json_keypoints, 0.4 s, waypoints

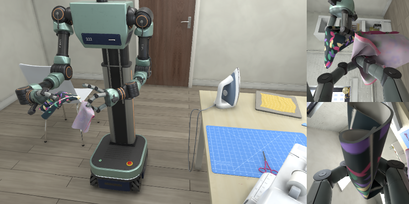R 625 -13 1057, 37 91 18, -44 34 -83, 0, tips 0 -5 142, 12 8 143, -12 7 143. L 537 66 985, 74 -67 -3, -3 2 -100, 39, tips 0 5 144, 12 -94 135, -12 -7 145. Camera 1298 466 1448, -87 -12 -48, -14 99 0
{"right": {"points": [580.6, -122.0, 1036.1, 629.5, -15.9, 1065.7, 620.7, -9.1, 1049.0], "thumb": [0.0, -5.3, 142.4], "index": [11.5, 7.9, 142.7], "middle": [-11.5, 7.4, 142.8]}, "left": {"points": [447.9, 146.8, 988.9, 536.0, 66.8, 955.4, 537.5, 65.6, 1014.5], "thumb": [0.0, 5.4, 143.5], "index": [11.5, -94.2, 135.3], "middle": [-11.5, -7.2, 144.6]}}

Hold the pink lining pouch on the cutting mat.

{"right": {"points": [546.6, -95.1, 1036.4, 595.5, 11.0, 1065.8, 586.8, 17.7, 1049.2], "thumb": [0.0, 4.3, 137.6], "index": [11.5, -5.4, 136.1], "middle": [-11.5, -5.5, 136.5]}, "left": {"points": [447.9, 146.8, 988.9, 536.1, 66.6, 963.1, 537.3, 65.8, 1006.8], "thumb": [0.0, 1.7, 141.8], "index": [11.5, -94.5, 135.1], "middle": [-11.5, -0.3, 142.0]}}
